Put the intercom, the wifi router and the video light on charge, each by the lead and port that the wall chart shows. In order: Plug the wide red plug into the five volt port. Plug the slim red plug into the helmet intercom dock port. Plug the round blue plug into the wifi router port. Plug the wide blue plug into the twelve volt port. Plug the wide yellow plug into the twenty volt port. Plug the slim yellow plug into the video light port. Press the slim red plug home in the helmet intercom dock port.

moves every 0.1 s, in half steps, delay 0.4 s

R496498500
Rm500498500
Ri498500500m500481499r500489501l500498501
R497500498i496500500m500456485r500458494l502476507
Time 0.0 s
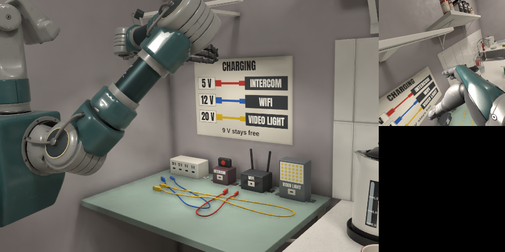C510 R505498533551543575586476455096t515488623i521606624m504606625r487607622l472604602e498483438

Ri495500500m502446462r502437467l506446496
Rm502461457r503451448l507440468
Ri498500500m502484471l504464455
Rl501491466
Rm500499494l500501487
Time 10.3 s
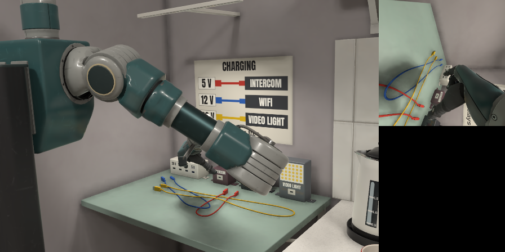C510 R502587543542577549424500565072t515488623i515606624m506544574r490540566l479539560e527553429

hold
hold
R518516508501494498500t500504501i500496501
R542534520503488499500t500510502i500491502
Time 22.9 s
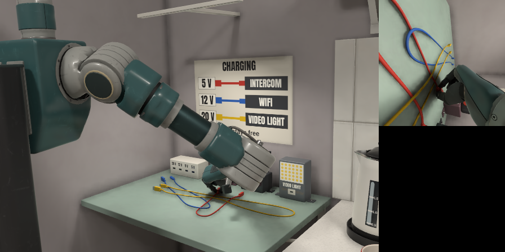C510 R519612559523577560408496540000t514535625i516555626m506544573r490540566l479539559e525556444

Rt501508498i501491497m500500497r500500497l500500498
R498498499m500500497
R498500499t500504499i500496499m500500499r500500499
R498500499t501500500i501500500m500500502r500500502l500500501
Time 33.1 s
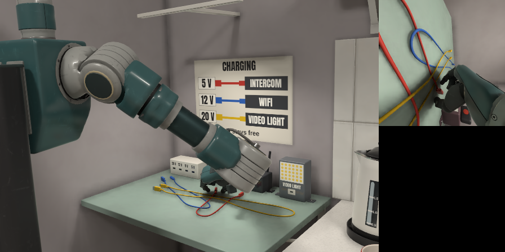C510 R517612559515576563404496527023t514519623i515570625m506544573r490539565l479539559e524558447

Rt505501501
Rt505502501
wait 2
Rt505502500
hold
Rt505502500
Rt505503500
R497498498
R494482494
R493466491
R494456490t500501500
R495460488t497501499
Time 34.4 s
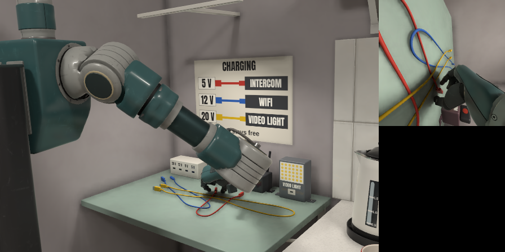C510 R517611559515576563404496528020t515522625i515570625m506543574r490540566l478539560e524558446

R495474493t496501499
Rt497500500
hold
hold
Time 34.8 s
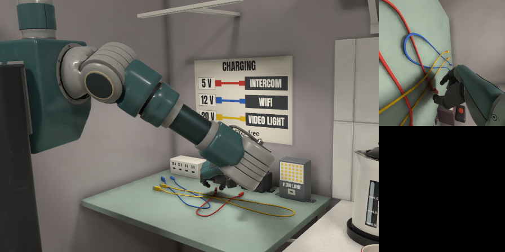C510 R517606558515576563404496527017t519524625i515570625m506543574r490540566l479539560e526555444

R498500499501498503500t500501500i500501500
R511504502503494511500t500505500i500496500
R523510504504488521500t500506500
R526514506505484526500t500505500
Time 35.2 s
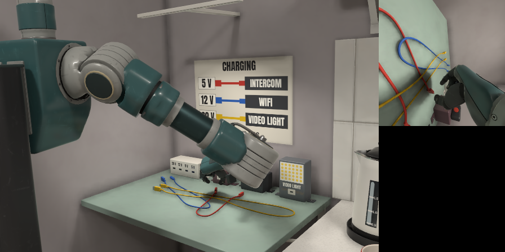C510 R516603557515576563404496527017t515525624i515570625m506543574r490540566l479539560e527554443

R522514506505484524500t500504500i500496500
R512518503504490514500i500496500
R503520499501496505500i500496500
R497514498t500504499i500497499l500500499
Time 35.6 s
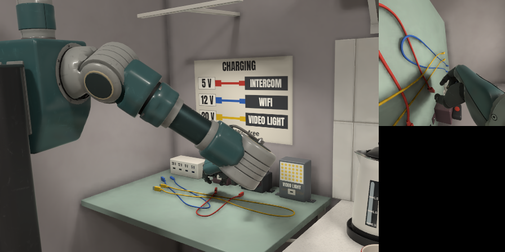C510 R519604558507576564403489523012t515529625i515567625m506543574r490540566l479539560e525556445

R497504498t499500500i500498500l501500500
Rt500499500
R498500499500500500500
hold
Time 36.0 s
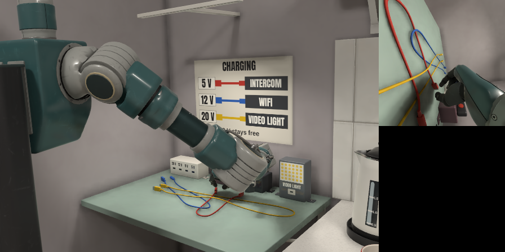C510 R522608559493574566404477515006t515532625i515563625m506543574r490540566l479539560e522559452

hold
R494498499
R486500501
R481500501
R478502501
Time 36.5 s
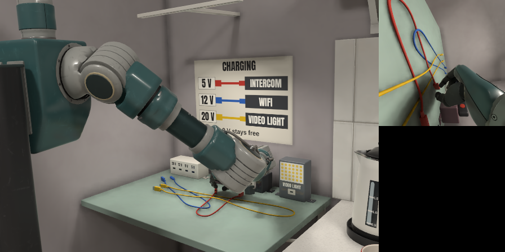C510 R522609559492574566404476515005t515532624i515561625m506543574r490540566l479539560e521560452

R480506502
R478508501
R481508501499500495500
R481508501497500485500
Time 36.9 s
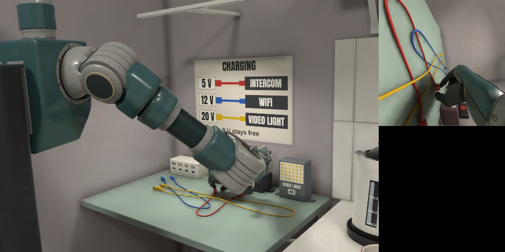C510 R520609559492574566404476515005t515532624i515561625m506543574r490540566l479539560e521560452

R484508500497500477500
R486508501496500472500
R490506501497500477500t501501500
R493504500t503501500
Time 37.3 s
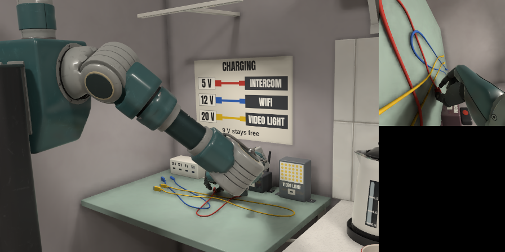C510 R516610560493575566404478516005t515532624i515561625m506543574r490540566l479539560e520561451

R497502498499500497500
hold
Rt504501500
Rt503503500i500498500
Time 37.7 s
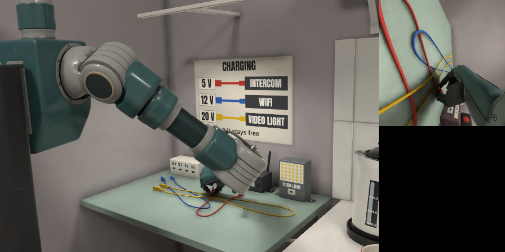C510 R514612560506576564401494516005t513532624i515561625m506543574r490540566l479539560e522559450

Rt502505500i500495500
hold
Rt502506500i501495500
Rt502505500i501494500
Rt502502499i501497499
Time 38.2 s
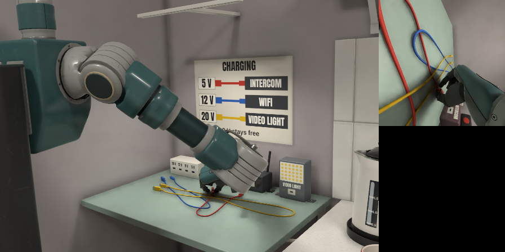C510 R514612560507576564401496516005t513532624i516560625m506543574r490540566l479539560e522559450

R498502499t502506498i501494497m500500499r500500499l500501499
Rt502508497i501492496m500500497r500500497l500500497
R498500499
Ri501492498m500500497r500500497l500500497
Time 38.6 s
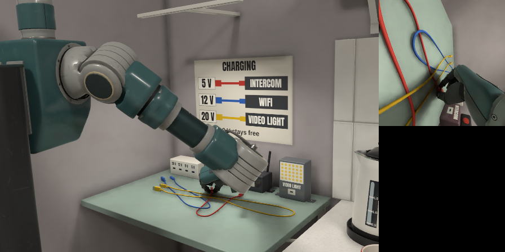C510 R514612560507576564401496516000t513536625i516557627m506543574r490540566l479539560e522559450

Rm500500497r500500497
Rm500500497l501501498
Rm500500497r499500497l501501498
hold
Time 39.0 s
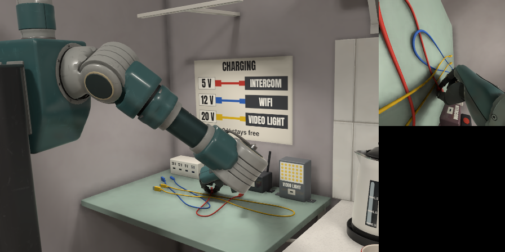C510 R514612560507576564401496516000t514537624i516556625m506544572r491540564l479539557e522559450

Rt501504499i501496499m500500499r500500499
Rt500501500i500501500m500500501r501500501l500499501
Rt500499500
Rt500498500i500502500r500500501
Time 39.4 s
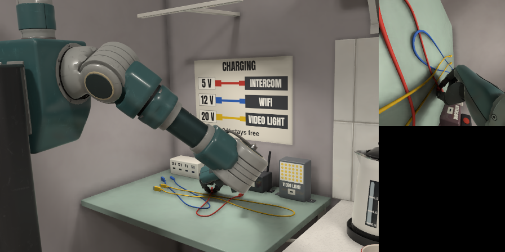C510 R514612560507576564401495516000t514537624i516556626m506544567r490540560l479540554e522559450

Rt500498500i499502500m500500501
Rt500497500i499504500
Rt501491500i499511500m500500502r500500502l500500502
Rt502486500i499515499m500500502r499500503l500500503
Rt503486500i500510500m500500502r499501503
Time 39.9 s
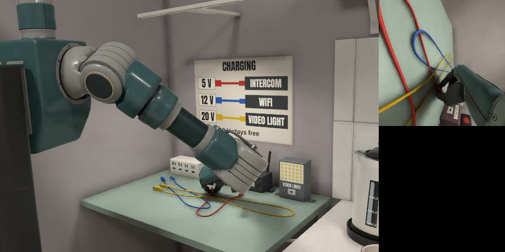C510 R514612560507576564401495516000t513535624i516557626m506544568r491540561l479539555e522559450

Rt503489500i500503500m500500502r500500502l500500502
Rt504493500i500499500m500500502r500500502l500500502
Rm500500502
Rm500500502r500500501
